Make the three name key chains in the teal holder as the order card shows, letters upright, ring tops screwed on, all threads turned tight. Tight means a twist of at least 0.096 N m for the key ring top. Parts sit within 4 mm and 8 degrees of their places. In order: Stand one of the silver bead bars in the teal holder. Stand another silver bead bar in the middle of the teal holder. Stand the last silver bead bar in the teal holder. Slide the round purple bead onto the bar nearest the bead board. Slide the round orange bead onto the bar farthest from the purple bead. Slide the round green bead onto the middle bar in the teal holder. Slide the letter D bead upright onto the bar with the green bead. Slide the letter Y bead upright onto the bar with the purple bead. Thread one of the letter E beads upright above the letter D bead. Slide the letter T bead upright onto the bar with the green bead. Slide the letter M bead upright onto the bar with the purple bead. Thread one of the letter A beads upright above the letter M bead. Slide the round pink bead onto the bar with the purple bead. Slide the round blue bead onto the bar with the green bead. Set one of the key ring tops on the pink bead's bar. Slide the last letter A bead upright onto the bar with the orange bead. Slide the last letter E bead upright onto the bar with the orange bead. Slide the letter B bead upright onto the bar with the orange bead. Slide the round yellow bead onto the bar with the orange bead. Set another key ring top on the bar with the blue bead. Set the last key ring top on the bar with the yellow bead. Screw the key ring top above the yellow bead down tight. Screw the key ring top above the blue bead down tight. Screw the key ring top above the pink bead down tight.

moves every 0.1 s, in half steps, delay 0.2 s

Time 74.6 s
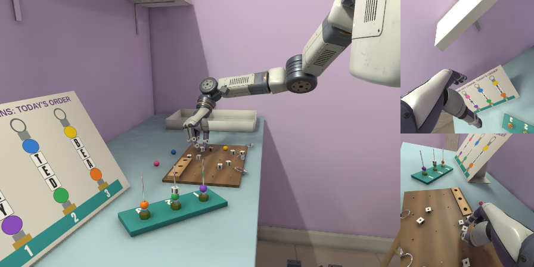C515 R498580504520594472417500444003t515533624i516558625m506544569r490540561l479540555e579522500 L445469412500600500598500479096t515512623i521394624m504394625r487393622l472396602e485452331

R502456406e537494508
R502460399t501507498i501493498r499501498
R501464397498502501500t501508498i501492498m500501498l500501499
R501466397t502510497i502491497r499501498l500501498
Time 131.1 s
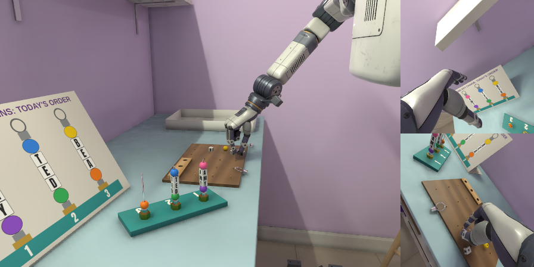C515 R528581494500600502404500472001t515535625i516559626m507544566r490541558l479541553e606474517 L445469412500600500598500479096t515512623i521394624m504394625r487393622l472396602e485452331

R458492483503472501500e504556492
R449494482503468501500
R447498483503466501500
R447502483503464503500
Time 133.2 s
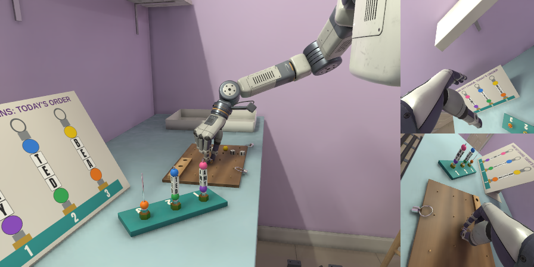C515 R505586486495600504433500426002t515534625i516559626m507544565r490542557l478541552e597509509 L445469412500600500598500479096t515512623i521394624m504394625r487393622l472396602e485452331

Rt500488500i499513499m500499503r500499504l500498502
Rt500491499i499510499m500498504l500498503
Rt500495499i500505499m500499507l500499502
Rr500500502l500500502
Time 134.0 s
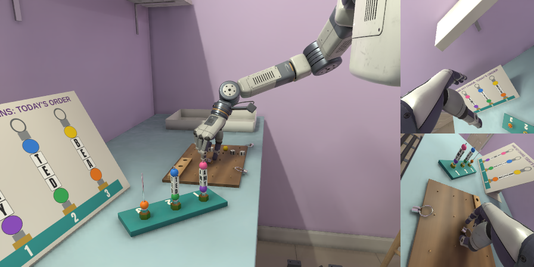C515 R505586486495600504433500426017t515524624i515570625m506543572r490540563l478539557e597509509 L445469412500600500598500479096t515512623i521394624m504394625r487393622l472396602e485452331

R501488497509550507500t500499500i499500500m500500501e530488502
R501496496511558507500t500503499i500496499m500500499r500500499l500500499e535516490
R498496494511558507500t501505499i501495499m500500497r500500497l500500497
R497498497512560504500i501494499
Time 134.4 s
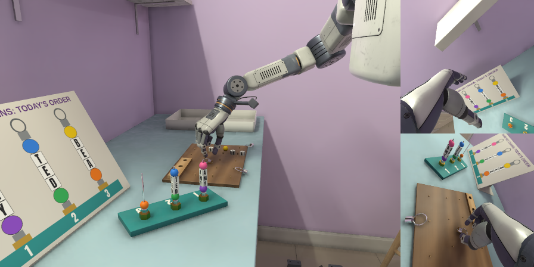C515 R506580486494599510418501443011t515528624i515566625m506544574r490540566l479539560e602504511 L445469412500600500598500479096t515512623i521394624m504394625r487393622l472396602e485452331

R496498499512562504500m500500497r500500497l501500497
R496498501514566503500t499495501i499505501m500500502r500500502l500500502
R496498501515568501500r500500502l500500502
R494500500516568498500
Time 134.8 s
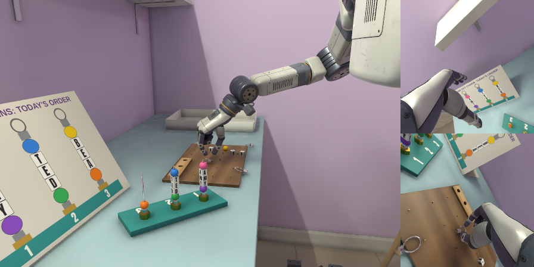C515 R505580486497598520401500483004t516533623i516560624m507544571r490540563l479539557e607515504 L445469412500600500598500479096t515512623i521394624m504394625r487393622l472396602e485452331

R493500498515566495500t500498501m500500502r500500502l500500501
R494502500514566493500
R492502501514566491500r500500501
R492502501513564489500
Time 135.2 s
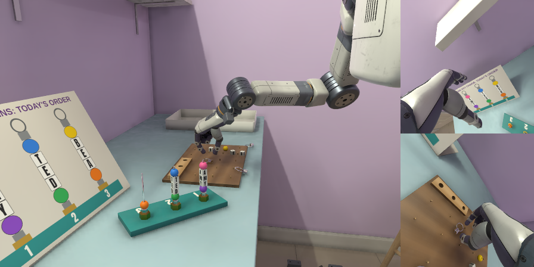C515 R505579487510595529405500533012t515527624i515566625m507544574r490540565l478539559e603534489 L445469412500600500598500479096t515512623i521394624m504394625r487393622l472396602e485452331

R492504501510566488500
R492504501510566488500
R492504501510566486500
R492504501507564485500
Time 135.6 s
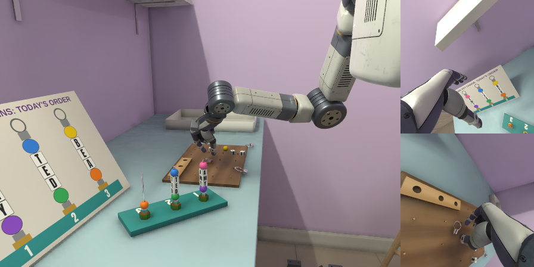C515 R504579487529592527432500573013t515527625i515566625m507543575r490540566l478539559e587545474 L445469412500600500598500479096t515512623i521394624m504394625r487393622l472396602e485452331

R491502503505562485500e412506421
R491502505503564486500e408508380
R497504503501564485500e400494370
R499506503498564484500e394472394
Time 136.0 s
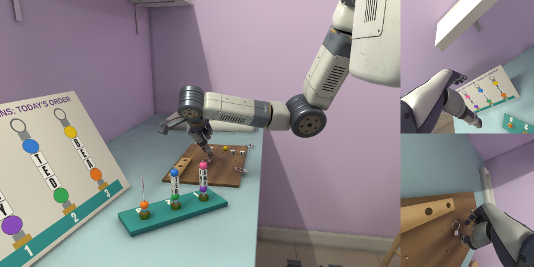C515 R503579488547587514474499597013t515527625i515566625m507544575r490540566l478539559e569548461 L445469412500600500598500479096t515512623i521394624m504394625r487393622l472396602e485452331

R499508503498564484500e391450427
R499508503496562484500e391432457
R499506504495564485500e395418485
R499506503493560488500e407414512
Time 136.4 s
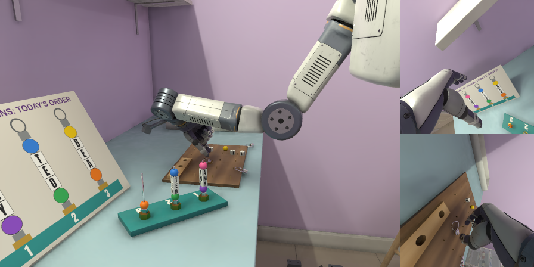C515 R503580489556582487523500597013t515527625i515566625m507544575r490540566l478539559e547543439 L445469412500600500598500479096t515512623i521394624m504394625r487393622l472396602e485452331

R500506500494550489500e427422528
R499504498495534493500e455444529
hold
R500498500500504500500
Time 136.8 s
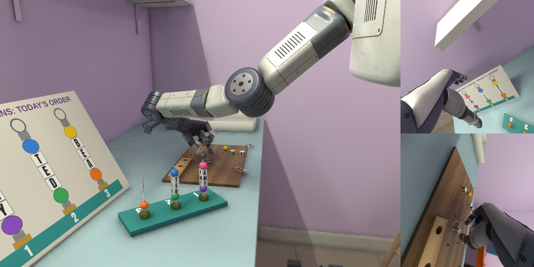C515 R503581489553576462559500581013t515527625i515566625m507544575r490540566l478539559e527525440 L445469412500600500598500479096t515512623i521394624m504394625r487393622l472396602e485452331

R500498500
hold
hold
hold
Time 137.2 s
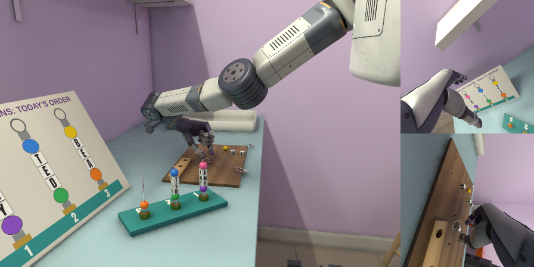C515 R503581488550574455568499574013t515527625i515566625m507544575r490540566l478539559e525522442 L445469412500600500598500479096t515512623i521394624m504394625r487393622l472396602e485452331

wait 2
R504512499498500501500
R510524498e513514506
R511526496e515518505
R507520495t500506500i500496500e511512502
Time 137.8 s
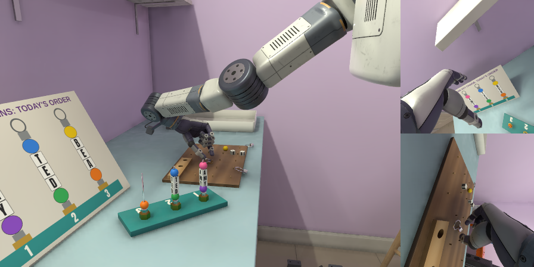C515 R503583488550574455567500574013t515527625i515566625m507544575r490540566l478539559e525523442 L445469412500600500598500479096t515512623i521394624m504394625r487393622l472396602e485452331

R503512497
R501506497i500496500
R501502497t500505500i500496500
Rt500505500i500496500
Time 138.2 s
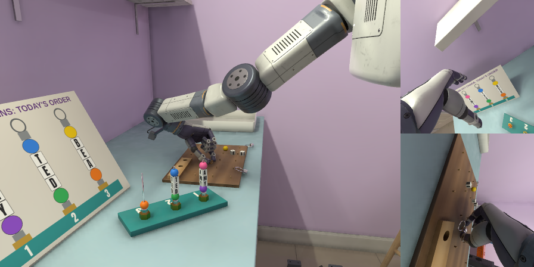C515 R505587487550574455567500574007t515531625i515564625m507544575r490540566l478539559e527525443 L445469412500600500598500479096t515512623i521394624m504394625r487393622l472396602e485452331

Rt500505500i500495500
Rt500502499i500498499
R500498500t501506498i501494498m500500497r500500498l501500499
R500488500t501507497i501493497r500500497l501500497
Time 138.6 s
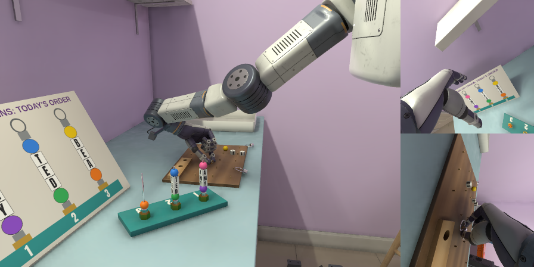C515 R505587487550574455567500574002t515535625i515561626m507544575r490540566l478539559e527526443 L445469412500600500598500479096t515512623i521394624m504394625r487393622l472396602e485452331

R500478500498496501500t501508498i501493498m500500497r500500497e496498482
R497482499497484497500i501493498m500500497r500500497l500500497e498500484
R497492497495474491500m500500497r500500497e505508492
R496498495494466489500m500500497r500500497l500500498e513518489
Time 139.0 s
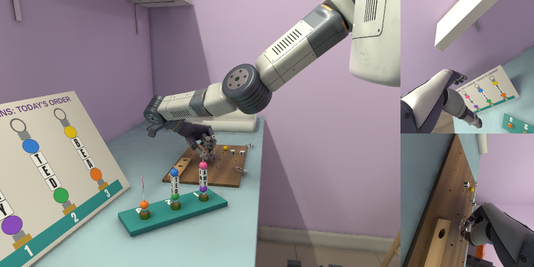C515 R505584487551574455566501575001t515536624i516560625m507544571r490540563l479539556e527525441 L445469412500600500598500479096t515512623i521394624m504394625r487393622l472396602e485452331

R496496495495464491500m500500497r500500497l500501498
R496496495496464495500e526528478
R499494492499464496500m500500497r500501498l500501498e535534479
R499494492499464498500e539536478
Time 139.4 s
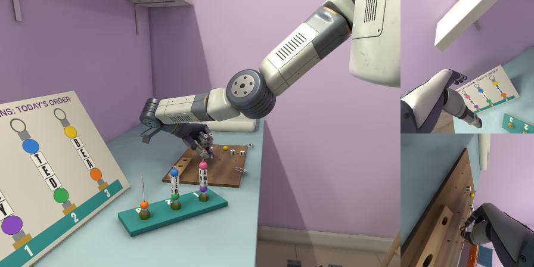C515 R504583487565568467545500589001t515536625i516560625m507544568r490540559l479540554e529528438 L445469412500600500598500479096t515512623i521394624m504394625r487393622l472396602e485452331

R498494490499464498500e541536477
R498494490500464500500m500501499r499502499e544538480
R498492488500464500500e548536485
R500492487500462500500e552536490
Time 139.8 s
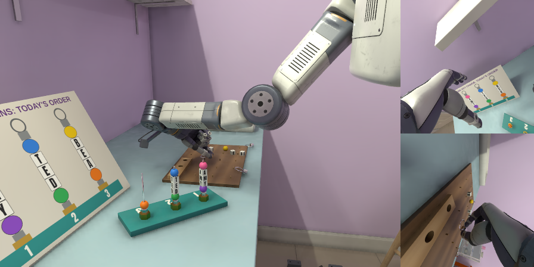C515 R504581486573567486519500598001t515536625i516560625m507544565r490541558l478541552e537536433 L445469412500600500598500479096t515512623i521394624m504394625r487393622l472396602e485452331

R500492487501464502500e554534495
R499490485499464504500e555532499
R498490484499464504500e555530506
R500490483499466504500e555526512
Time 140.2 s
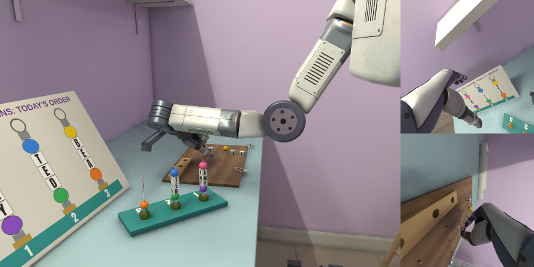C515 R504579484573568506492500600002t515536625i516560625m507545565r490542557l478541552e548544431 L445469412500600500598500479096t515512623i521394624m504394625r487393622l472396602e485452331

R502490482498464505500e557524518
R502488482496464508500e557522522
R501488480496466508500e553518523
R501486478495466508500e550516516
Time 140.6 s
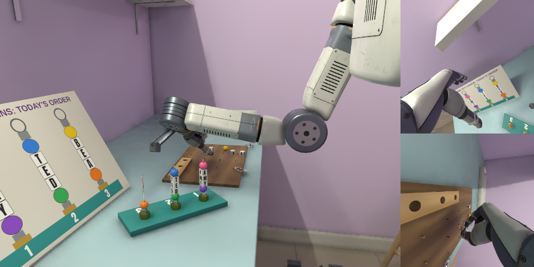C515 R504577480566571525464500593002t515536625i516560625m507545565r490542557l478541552e561549433 L445469412500600500598500479096t515512623i521394624m504394625r487393622l472396602e485452331

R501486478493466511500e550514508
R500486477493466511500
R500486477491468512500
R501484474490468512500
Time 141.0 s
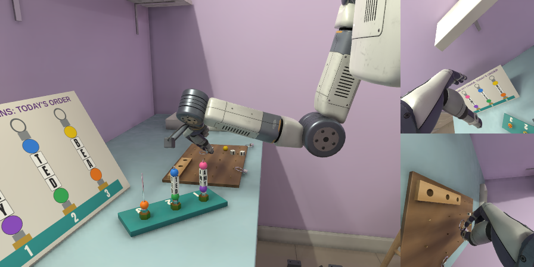C515 R503574476552576537442500581002t515536625i516560625m507545565r490542557l478541552e572553436 L445469412500600500598500479096t515512623i521394624m504394625r487393622l472396602e485452331

R501484474488468513500
R499484475485468512500e543502525
R499484475483470512500e537500544
R499482473481472513500e533498550
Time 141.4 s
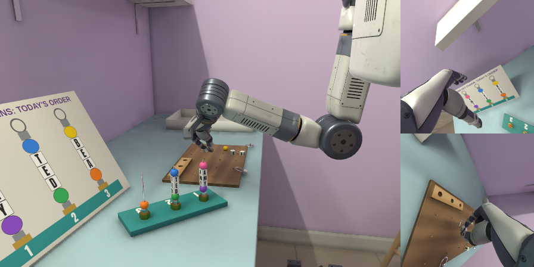C515 R503571471535584542424500565002t515536625i516560625m507545565r490542557l478541552e582555437 L445469412500600500598500479096t515512623i521394624m504394625r487393622l472396602e485452331

R501484472481472513500e531496550
R498482471479474512500e526492548
R500484470474476511500e522494532
R497482469472476512500
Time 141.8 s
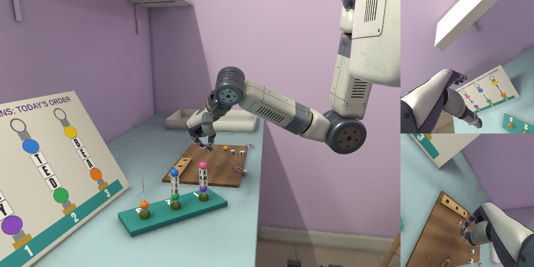C515 R502568465520591537413500549002t515536625i516560625m507545565r490542557l478541552e589554447 L445469412500600500598500479096t515512623i521394624m504394625r487393622l472396602e485452331

R497482469472476510500
R495482470472478510500
R495484470469480509500e511494519
R495486470469482507500e507494521
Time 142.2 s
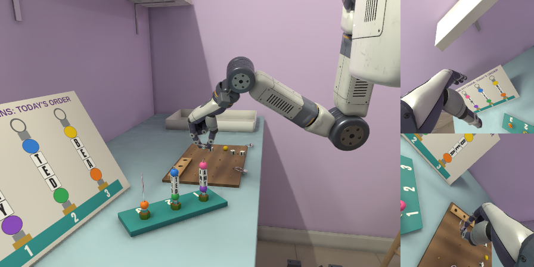C515 R501564457506598519405500530002t515536625i516560625m507545565r490542557l478541552e594554452 L445469412500600500598500479096t515512623i521394624m504394625r487393622l472396602e485452331

R496486472469484507500
R495486470466486506500
R495488468466488506500
R494488470465488504500
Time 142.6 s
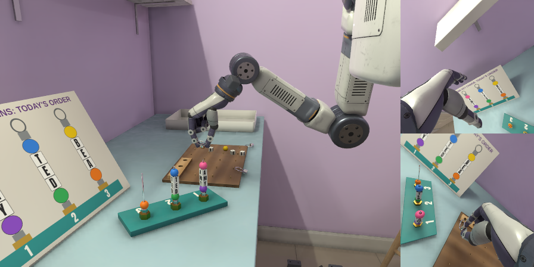C515 R500562450500600499402500518002t515536625i516560625m507545565r490542557l478541552e596553454 L445469412500600500598500479096t515512623i521394624m504394625r487393622l472396602e485452331

R494490472463490505500
R494492472463492505500
R494494472463494503500
R495494474463496503500e504500499
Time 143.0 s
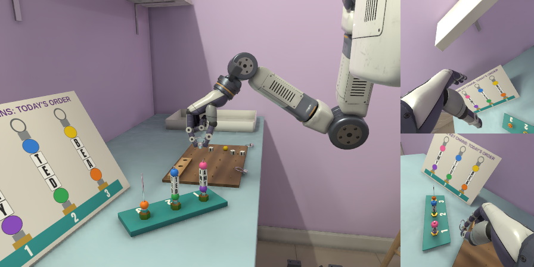C515 R498559442497595470400500509002t515536625i516560625m507545565r490542557l478541552e595553453 L445469412500600500598500479096t515512623i521394624m504394625r487393622l472396602e485452331

R495494474463498503500e510496511
R496498478465500502500e515498505
R497500480465500502500e514498503
R495502481467496501500e512496515
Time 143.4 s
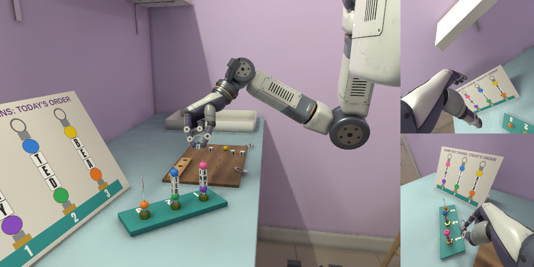C515 R497557435496584445400500506002t515536625i516560625m507545565r490542557l478541552e596553453 L445469412500600500598500479096t515512623i521394624m504394625r487393622l472396602e485452331

R494506483471490502500e501496515
R495508487477486502500
R495510491483484500500
R496508495491488499500
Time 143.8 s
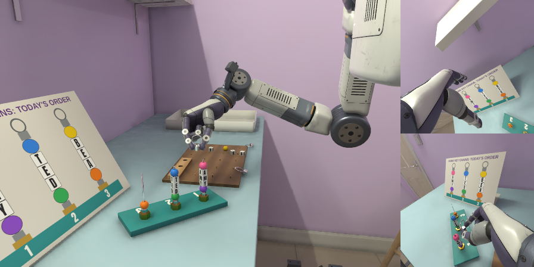C515 R496557431498570429400500503002t515536625i516560625m507545565r490542557l478541552e598552455 L445469412500600500598500479096t515512623i521394624m504394625r487393622l472396602e485452331

hold
hold
hold
hold
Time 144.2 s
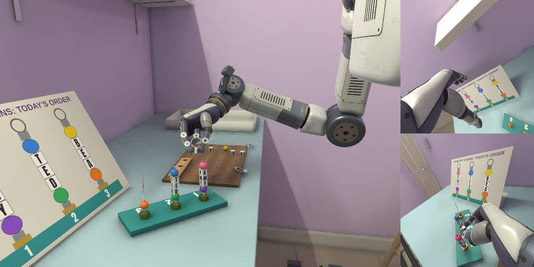C515 R496558429504564424400500494002t515536625i516560625m507545565r490542557l478541552e595552456 L445469412500600500598500479096t515512623i521394624m504394625r487393622l472396602e485452331

hold
hold
R507500489501500502500
R513500478503500503500
R516502475
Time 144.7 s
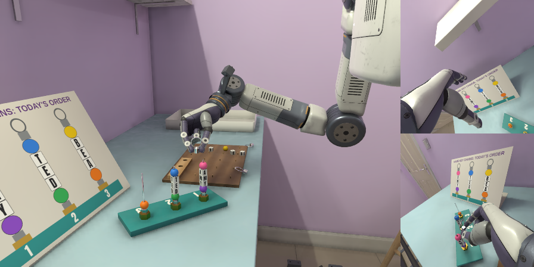C515 R496558429504565424400500495002t515536625i516560625m507545565r490542557l478541552e595552456 L445469412500600500598500479096t515512623i521394624m504394625r487393622l472396602e485452331

R513502478503500501500
R509504484503500501500
R507506489
R502508495
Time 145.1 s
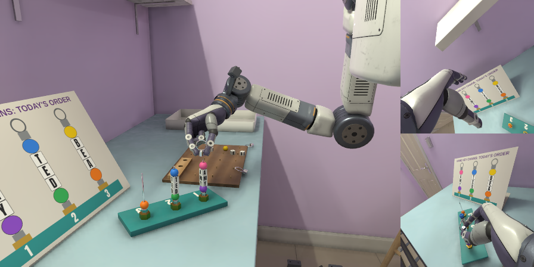C515 R499559424503566425400498495002t515536625i516560625m507545565r490542557l478541552e599553453 L445469412500600500598500479096t515512623i521394624m504394625r487393622l472396602e485452331

R502508499
R500510500
R500512500
R500508500
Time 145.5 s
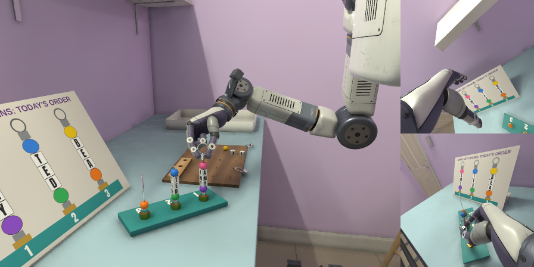C515 R500560423503567426400498495002t515536625i516560625m507545565r490542557l478541552e600553452 L445469412500600500598500479096t515512623i521394624m504394625r487393622l472396602e485452331

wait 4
Rt500504499i500496499
Rt499500500i500499500
Rt500498500i500502500
Rt500496500i500504500
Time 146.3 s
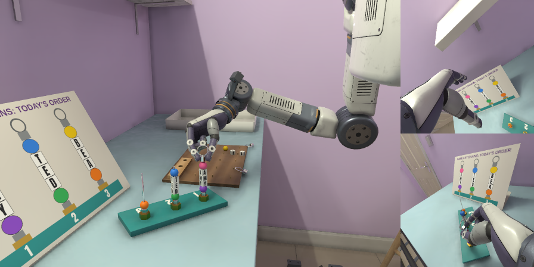C515 R500561423503567425400498495002t515535625i515561626m507545565r490542557l478541552e601553452 L445469412500600500598500479096t515512623i521394624m504394625r487393622l472396602e485452331

Rt500488500i499511500m500500502r500500502l500500502
Ri499509500m500498504
Rt500493500i500505500m500499503r501497504l501499505
Rm500498504r500498504
Ri500499500m499500506r500498504l500500503
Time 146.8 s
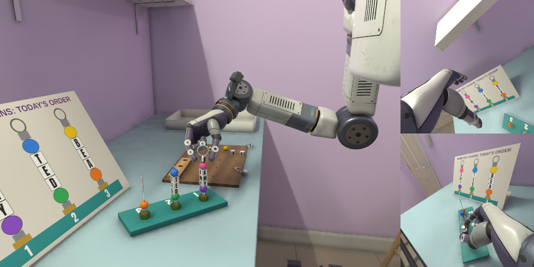C515 R500562423503567426400498495017t515525625i515570626m507544567r490542559l478541554e601553452 L445469412500600500598500479096t515512623i521394624m504394625r487393622l472396602e485452331

Rr500500502l500500502
Rm500500502r500500502
Rm500501501r500500502
Rr500500502l500499501
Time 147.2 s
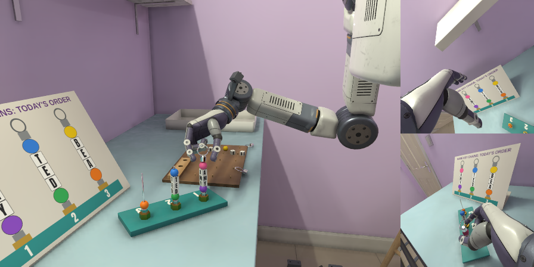C515 R500562423503567426400498495018t515523625i515570626m506543572r490540563l478540558e601553452 L445469412500600500598500479096t515512623i521394624m504394625r487393622l472396602e485452331

hold
Rm500500501
R502496510503498501500t500504499i500497499l501500500
R502490529504492501500t501508498i501493498m500500498r500501498l501501498
R506492551507484502500t500503500i500498500m499500500r500501500l501500500
R514498567511476502500t500504499i500496499m500500498r500500499l500500499
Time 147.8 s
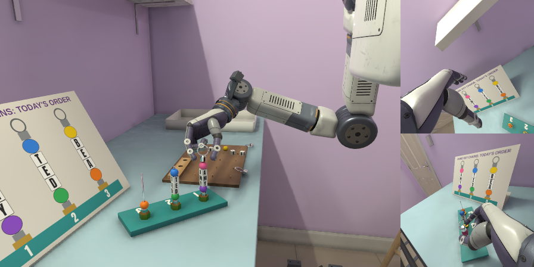C515 R500561425504568426400498493016t515525624i515568625m506543574r490540566l479539559e601553453 L445469412500600500598500479096t515512623i521394624m504394625r487393622l472396602e485452331

R522506579513472502500t500504499i500496499m500500497r500500497l500500498e486478567
R527510586513470502500t500498501i500502501m500500501r500500501l500500501e487476564
R530514589514470503500t500501500i500500501m500500502r500500501l500500501e491472563
R531516591515470505500t500504500i500497500m500500499r500501499l500500499e494470560
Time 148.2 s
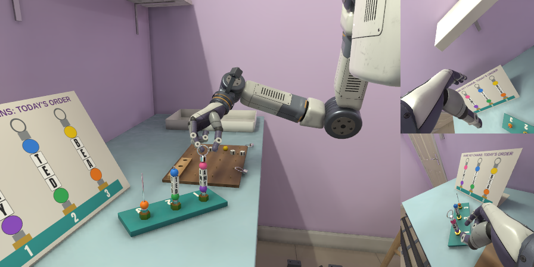C515 R504561440515574434403498476007t516531623i516563624m506543571r490540563l479539557e598549465 L445469412500600500598500479096t515512623i521394624m504394625r487393622l472396602e485452331

R533518592515470505500t500498500i499500500m500500501r500500501l500500501e496468555
R533518592515472505500e497468550
R535520590513472506500e496470548
R536522589513470506500e497470544
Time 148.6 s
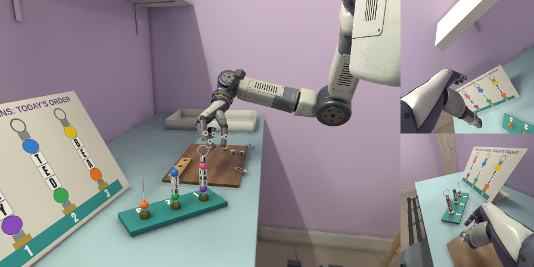C515 R511565460525581447411498454008t515530624i515564625m506543573r490540565l479539558e597543478 L445469412500600500598500479096t515512623i521394624m504394625r487393622l472396602e485452331

R536522589513470506500
R535522590512472509500
R536524589512472509500
R538526586512470509500
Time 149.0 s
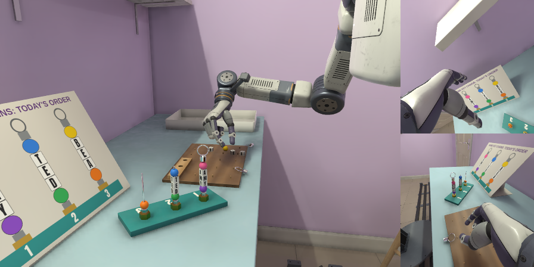C515 R519570480531586460423499436012t515527624i515566625m506543574r490540566l479539560e596536487 L445469412500600500598500479096t515512623i521394624m504394625r487393622l472396602e485452331

R536528581512468510500
R535528574512468510500
R530526559510474509500
R523524541507480508500
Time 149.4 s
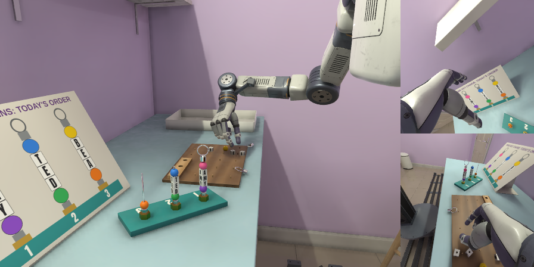C515 R527576499531592475439499421012t515527624i515566625m506543574r490540566l479539560e595530494 L445469412500600500598500479096t515512623i521394624m504394625r487393622l472396602e485452331

R514518522504488505500
hold
R501502502503498501500
hold
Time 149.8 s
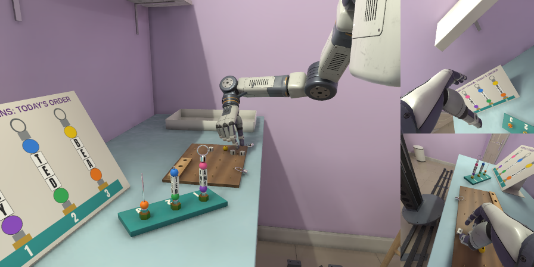C515 R531580507530594482449500414012t515527624i515566625m506543574r490540566l479539560e594527497 L445469412500600500598500479096t515512623i521394624m504394625r487393622l472396602e485452331

R502500499500500500500
hold
hold
hold
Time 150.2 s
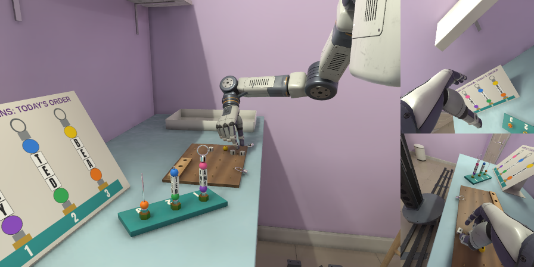C515 R531581507529594483450500414012t515527624i515566625m506543574r490540566l479539560e594527497 L445469412500600500598500479096t515512623i521394624m504394625r487393622l472396602e485452331

hold
R503512497500506500500
R509524495499512498500
R509528495
R508522497500504500500t500504500i501496500
R506514498
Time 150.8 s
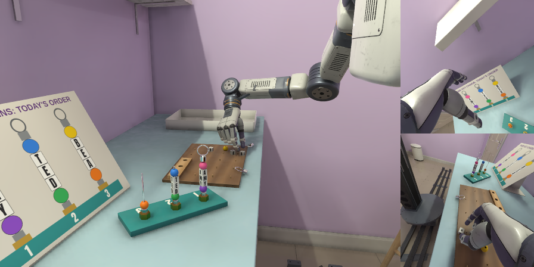C515 R532583507529594481446500416012t515527624i515566625m506543574r490540566l479539560e596528496 L445469412500600500598500479096t515512623i521394624m504394625r487393622l472396602e485452331

R502508499t500504500i500495500
Rt500503500i500496500
Rt500503500i500496500
Rt500503500i501495500
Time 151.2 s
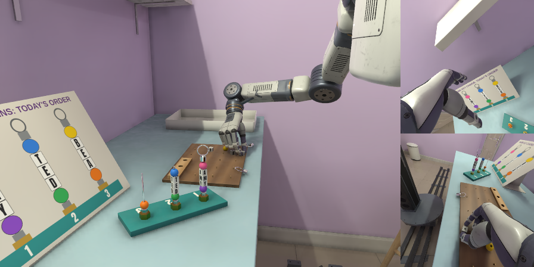C515 R533586506529594481445500417007t515531624i516562625m506543574r490540566l479539560e597529495 L445469412500600500598500479096t515512623i521394624m504394625r487393622l472396602e485452331

Rt499504500i500495500
R500498500t499502499i500497499
R500486500t500507498i501493497m500500498r500500498l500500498
R499474496t502511497i502490496m500500497r500500497l501500497
